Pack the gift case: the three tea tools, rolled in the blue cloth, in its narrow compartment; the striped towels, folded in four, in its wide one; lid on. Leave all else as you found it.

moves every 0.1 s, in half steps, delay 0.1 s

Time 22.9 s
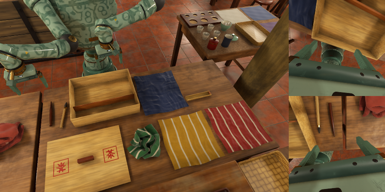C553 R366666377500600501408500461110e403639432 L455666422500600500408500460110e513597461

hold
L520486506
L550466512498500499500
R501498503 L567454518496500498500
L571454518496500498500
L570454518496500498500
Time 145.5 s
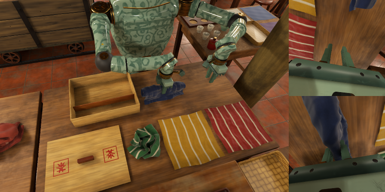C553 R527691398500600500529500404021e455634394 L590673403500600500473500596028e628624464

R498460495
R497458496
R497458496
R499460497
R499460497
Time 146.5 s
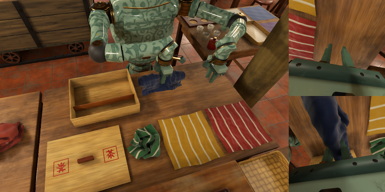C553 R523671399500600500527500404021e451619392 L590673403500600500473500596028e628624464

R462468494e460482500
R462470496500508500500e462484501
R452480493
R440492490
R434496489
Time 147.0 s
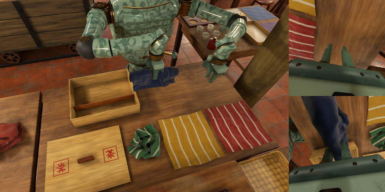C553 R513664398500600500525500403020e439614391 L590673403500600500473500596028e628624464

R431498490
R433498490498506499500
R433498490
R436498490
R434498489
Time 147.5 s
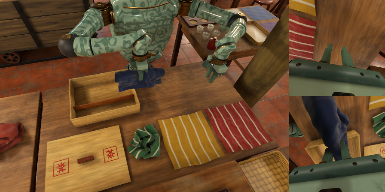C553 R493664397501600499524499403020e421615395 L590673403500600500473500596028e628624464

R434498489
R434498489500506500500e438510529
R433498490
R433498490
R434498489
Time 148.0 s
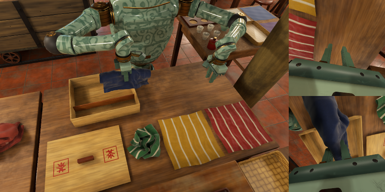C553 R475663395501600500524500403020e403617402 L590673403500600500473500596028e628624464

R434498489
R433498490
R436500490
R446504491
R458508490
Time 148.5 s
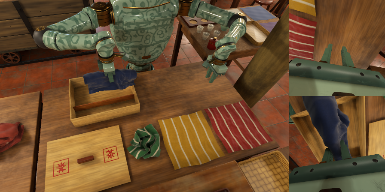C553 R457664393501600500523500403020e388618414 L590673403500600500473500596028e628624464

R461510489
R463510490
R463508490
R465508489
R478506491
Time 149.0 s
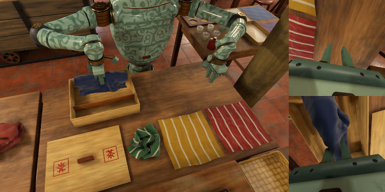C553 R447666391500600500524500403020e381619422 L590673403500600500473500596028e628624464

hold
hold
hold
hold
hold
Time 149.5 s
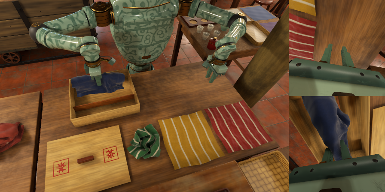C553 R443667391500600500524500403020e379620424 L590673403500600500473500596028e628624464

R500498496
hold
hold
hold
hold
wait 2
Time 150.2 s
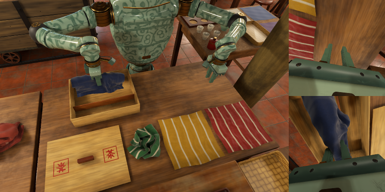C553 R443667391500600500524500403020e379620424 L590673403500600500473500596028e628624464

hold
hold
hold
hold
hold
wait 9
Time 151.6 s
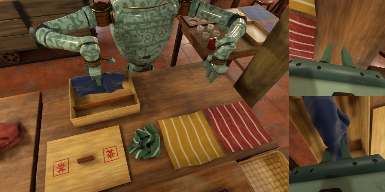C553 R443667391500600500524500403020e379620424 L590673403500600500473500596028e628624464

hold
hold
hold
hold
hold
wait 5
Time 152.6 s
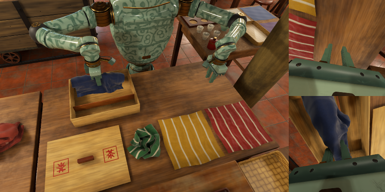C553 R443667391500600500524500403020e379620424 L590673403500600500473500596028e628624464

hold
hold
hold
hold
hold
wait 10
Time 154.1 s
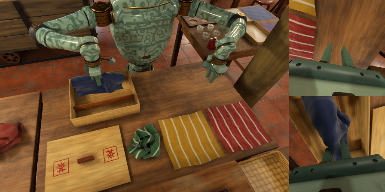C553 R443667391500600500524500403020e379620424 L590673403500600500473500596028e628624464

hold
hold
hold
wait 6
R501516494
R500534491
